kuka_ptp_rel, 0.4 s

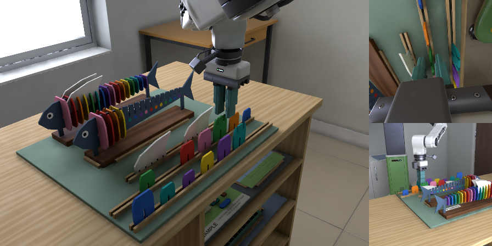R joints -88 67 115 104 -61 -73 44, 642 178 890, 0 0 -100, -93 -37 0, 20. Torso joints 583. Camera 25 604 1259, 78 -40 -48, -47 -88 -2

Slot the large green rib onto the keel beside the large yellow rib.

PTP_REL {A1 0.16, A2 -0.78, A3 0.55, A4 -1.22, A5 0.56, A6 0.72, A7 0.49}
GRIP(0.2)
